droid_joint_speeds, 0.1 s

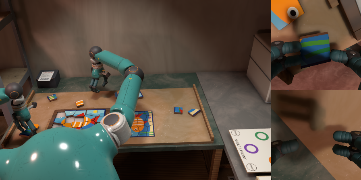R joints 124 67 -78 67 -82 94 80, 651 -298 57, 1 1 -100, -62 79 0, 49, tips 0 -34 131, 12 32 132, -12 33 132. L joints 118 64 -59 124 -77 99 -58, 417 114 61, -1 0 -100, -84 -55 1, 40, tips 0 29 130, 12 -28 130, -12 -28 130. Torso joints 265. Base. Camera -664 -50 900, 79 -28 -55, -36 -93 -4

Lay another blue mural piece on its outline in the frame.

[0.01, -0.05, -0.01, -0.22, 0.00, 0.03, 0.16, 0.61, 0.000, 0.000, 0.000, 0.000, 0.000, 0.000, 0.000, 0.000, 0.000, -0.07, -0.01, 0.11, -0.02, -0.01, 0.10, -2.12, 0.80, 0.000, 0.000, 0.000, 0.000, 0.000, 0.000, 0.000, 0.000, 0.000, -0.005, 0.000, 0.000, 0.00]
